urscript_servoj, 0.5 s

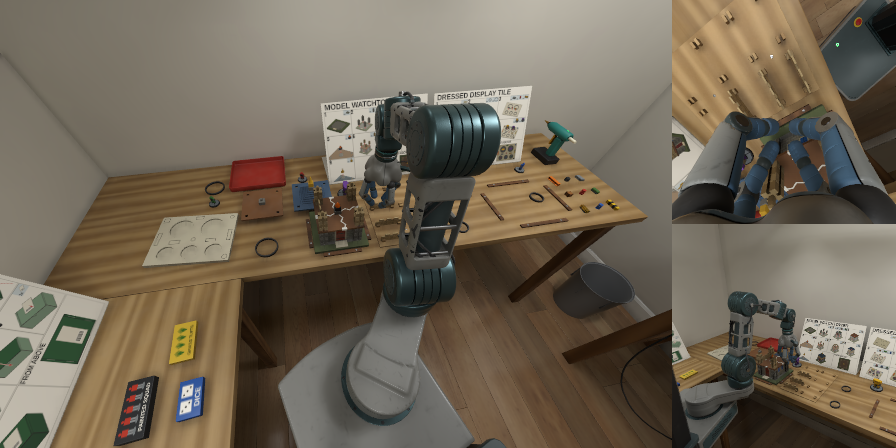R joints 52 -30 6 114 0 60 -109, 466 -259 137, 1 -1 -100, 6 100 -1, 25, tips 0 -22 157, 22 0 158, 0 22 158, -22 0 157. Torso joints 538. Base. Camera 8 128 706, 57 -30 -76, -46 -89 0
servoj([0.9124, -0.5205, 0.0967, 1.9853, 0.0058, 1.0516, -1.9069])
rq_move(215)
set_thumb([0.000, -0.022, 0.157])
set_index([0.022, 0.000, 0.158])
set_middle([0.000, 0.022, 0.158])
set_ring([-0.022, 0.000, 0.157])
set_torso([0.538])
set_base([0.000, 0.000, 0.0000])

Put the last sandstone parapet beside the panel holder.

servoj([0.7768, -0.5286, 0.0370, 1.9552, 0.0007, 1.1511, -1.3709])
set_index([0.023, 0.000, 0.158])
